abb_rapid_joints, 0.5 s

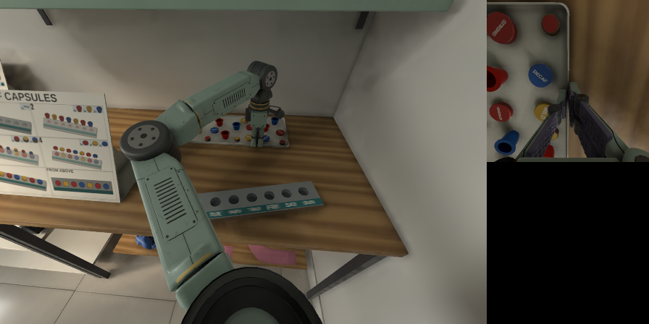R joints -46 101 81 87 80 99 46, 783 12 824, 0 0 -100, -100 -2 0, 3. Torso joints 515. Base. Head 6 45. Camera 237 9 1247, 71 8 -70, 11 -99 0
MoveAbsJ [-45.5,101.0,81.5,86.5,79.5,98.8,46.2], vmax, fine, tool0;
g_MoveTo 2.7;
Set_torso [514.7];
Set_base [0.0,0.0,0.0];
Set_head [6.0,44.5];

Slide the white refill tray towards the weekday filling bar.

MoveAbsJ [-46.7,101.6,79.9,98.7,76.8,98.0,35.0], vmax, fine, tool0;
g_MoveTo 0.0;
